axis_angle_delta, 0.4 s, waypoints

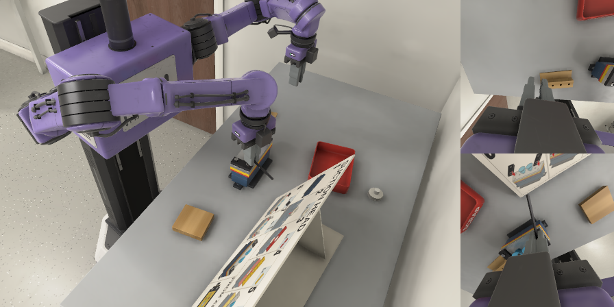R 436 59 121, 0 0 -100, -20 -98 0, 4. L 344 380 146, 0 1 -100, 9 -100 -1, 15. Base. Camera 820 -469 808, -45 53 -72, 75 66 1

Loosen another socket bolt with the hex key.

right position: -1.1 -0.7 2.1; rotation: 0.02 0.00 -1.00 25.1; gripper: 0.0
left position: 0.0 0.0 0.0; rotation: -0.01 -0.06 -1.00 0.9
base: 0.0 0.0 0.0
